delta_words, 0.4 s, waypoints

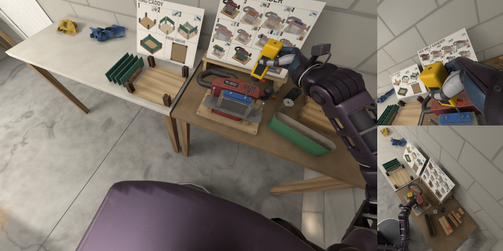R 234 278 391, -72 37 58, 63 0 78, 37, tips 13 12 105, 18 61 106, 3 61 105, -10 62 102, -23 66 92. Base. Head 19 61. Camera 626, 0 88 48, 100 0 0

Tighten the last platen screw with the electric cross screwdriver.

R down 4 close 15t502526494i499487497m500490497r500497499l500500500 B500500500
